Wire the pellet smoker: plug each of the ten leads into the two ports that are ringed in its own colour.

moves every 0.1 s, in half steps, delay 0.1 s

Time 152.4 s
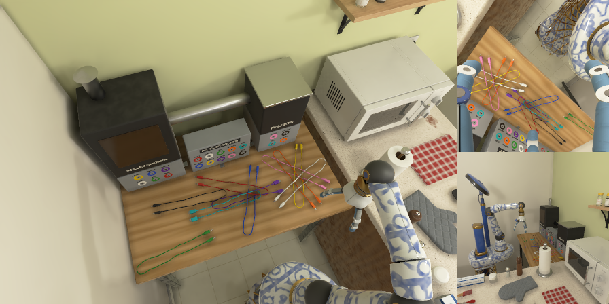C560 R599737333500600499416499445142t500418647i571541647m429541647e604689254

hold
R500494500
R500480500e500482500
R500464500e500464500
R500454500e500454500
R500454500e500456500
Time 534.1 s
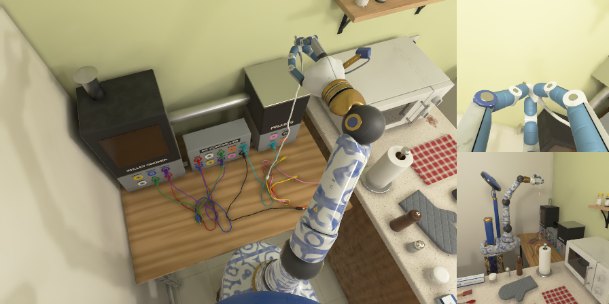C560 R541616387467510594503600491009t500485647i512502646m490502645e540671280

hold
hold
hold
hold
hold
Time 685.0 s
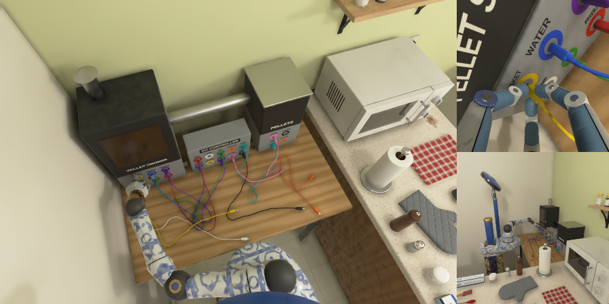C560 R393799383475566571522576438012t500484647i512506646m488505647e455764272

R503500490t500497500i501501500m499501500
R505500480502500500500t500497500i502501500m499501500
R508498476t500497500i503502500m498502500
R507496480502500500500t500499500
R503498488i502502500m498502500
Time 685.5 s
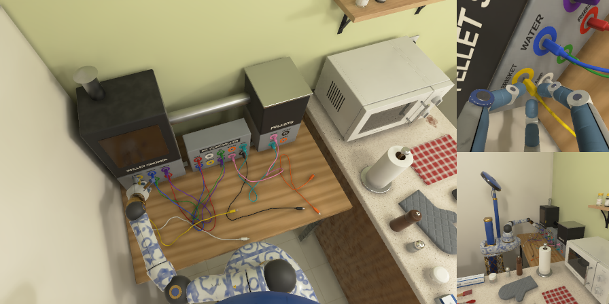C560 R394799380474565572521576439019t500480647i515508647m485507647e455765268

Rm499502500
R500500500
hold
Rt500504500i497499500m503499500
Rt500506500i496498500m505497500
R498500500t500506500i496497500m505497500
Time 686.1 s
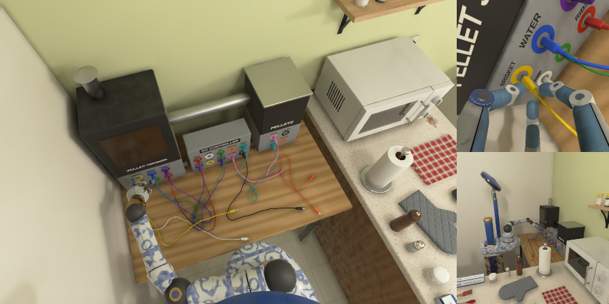C560 R394799379474564572521577439020t500481647i516509647m484509647e456765266

Rt500506500i495497500m505497500
Rt500506500i495497500m505497500
Rt500506500i495497500m505497500
Rt500506499i495497499m506497499
Rt500502499i498499499m503499499
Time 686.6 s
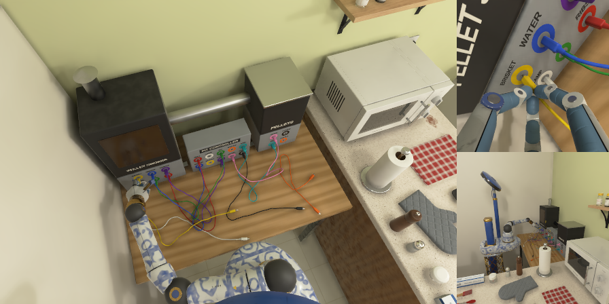C560 R394799379475564572521576439003t500491647i509505647m492504647e456765267

Rt500507496i491495495m509495494
Rt500508496i490495495m510494494
Rt500508496i490494494m510494494
Rt500509495i489494493m511493493
Rt500509495i488493492m512493492
R500500502t500510495i487493492m513492492
R498500504t500511494i486492491m515491490
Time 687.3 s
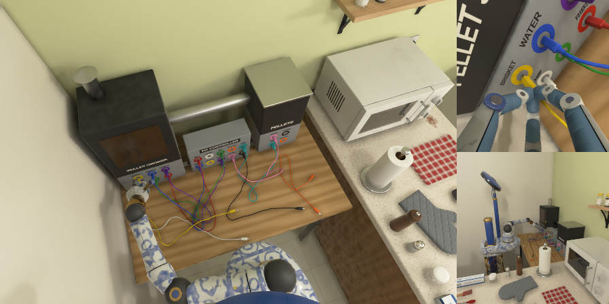C560 R394799379475564572521576439000t500494646i507504647m494504647e456765267

R498500506t500512494i485491490m516491490
R497498510t500512493i484491489m517490489
R497498512t500513493i483490489m518489488
R497496514t500513493i482489488m518488487
R497496518t500513492i481488487m519487486
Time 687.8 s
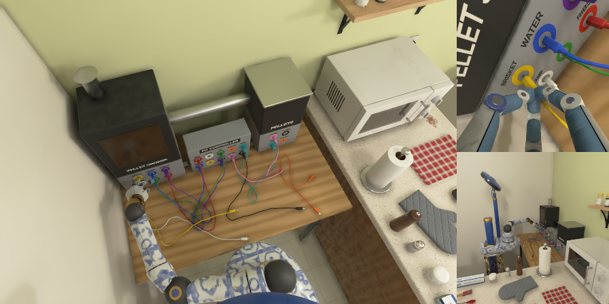C560 R393799379475565572522576439000t500496646i507505647m494505647e455765268

R497498520t500514491i480487485m521486484
R497498522t500514491i479485484m522485483
R497500522t500514491i478485483m523485482
Rt500515490i477484482m524484481
R495502518i476484481m525483480
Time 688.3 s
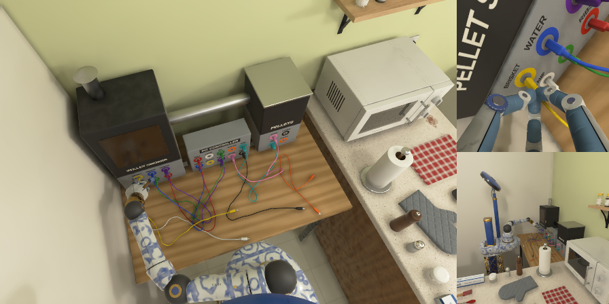C560 R393798380475565572522576439000t500497645i507507647m494506647e455764269

Rt500516489i475483480m525483479
Ri474483479m526482478
Rt500517488i473482478m527481477
R497502512m527482478
R500498502t500508493i482487486m518487485
R502496494t500493500i498497496m501497496
R502496494t500484502i509503499m490504499
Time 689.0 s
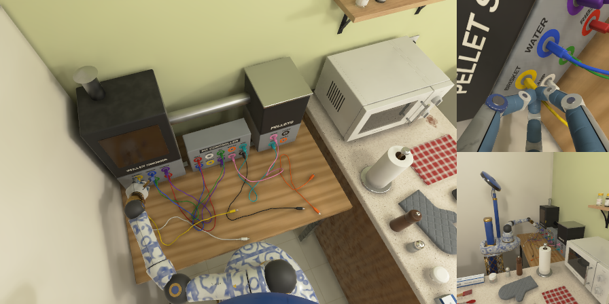C560 R393798381475565572522576439000t500497645i507506647m494506647e455764269

R504494494t500485502i511505500m488505500
R507486488m490505502
R513476481502502500500i504503501e504498474
R526468476502510500500e504498470
R542468477500522500500e506504470
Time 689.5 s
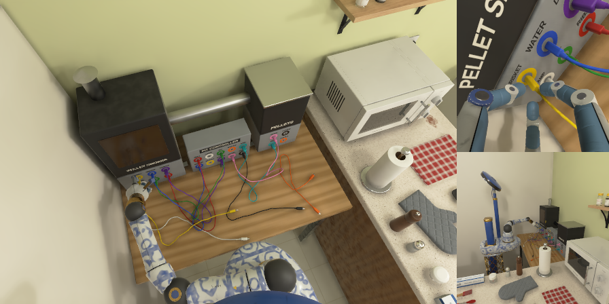C560 R395795378475564572521577439024t500480646i517510646m483510647e456763265

R555476480500530500500
R565486480500536500500
R571496483500538498500
R573504485500538498500
R575510487500540498500
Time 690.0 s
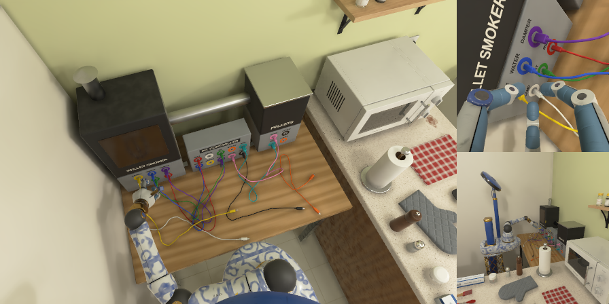C560 R410790372494564577504577436024t500480647i517510646m482510647e458766257

R575512487500540498500
R577514487500540498500
R579518487500540500500
R579520485500538500500
R579520483500538498500
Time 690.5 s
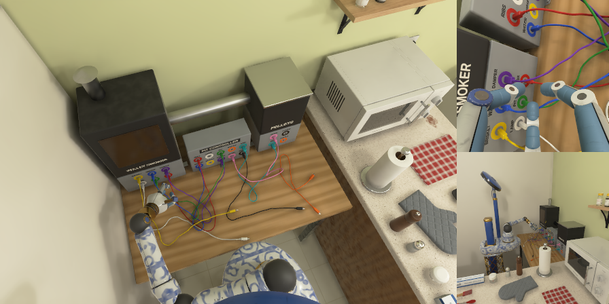C560 R431793368520564574482577438024t500480647i517510646m482510647e459771254

R577522483498538498500e502504496
R575524483498540498500e500496498
R575524481500540500500e498490498
R574524479500538500500e500498498
R574524479500538498500e500506504
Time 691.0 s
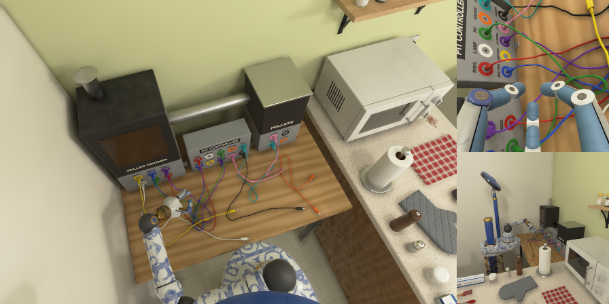C560 R452799363544564563462577448024t500480647i517510646m482510647e460773252

R574526479498540498500e499508508
R570528478498538500500e495494510
R566530478500538500500e495492510
R563532480500538498500
R559532482500538498500
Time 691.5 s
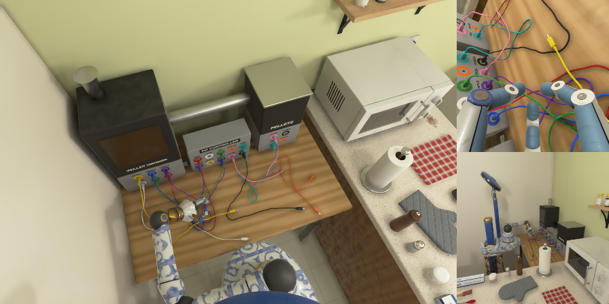C560 R471807357562565544447576463024t500480647i517510646m482510647e460773253

R551532483500534500500
R541532487500528500500e495500518
R532532494498516500500e493486514
R522526499498506500500e495490508
R512514501
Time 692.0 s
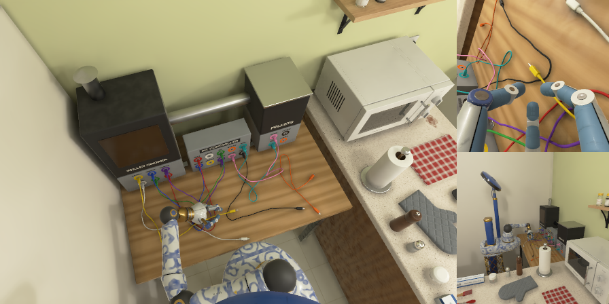C560 R484815353572564526440577478024t500480647i517510646m482510647e459774257

hold
hold
R502500500m501500500
R516502505500502500500t500501500
R529504512
